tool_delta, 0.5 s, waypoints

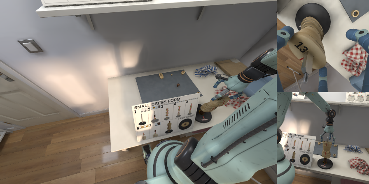R 503 474 314, 0 100 8, 83 -5 55, 102, tips 0 -63 147, 46 26 147, -53 31 146. Base. Camera 725, 0 82 57, 100 0 0

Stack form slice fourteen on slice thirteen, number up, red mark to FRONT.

R500500500500500500516t500495500i512507500m495502500 B500500500
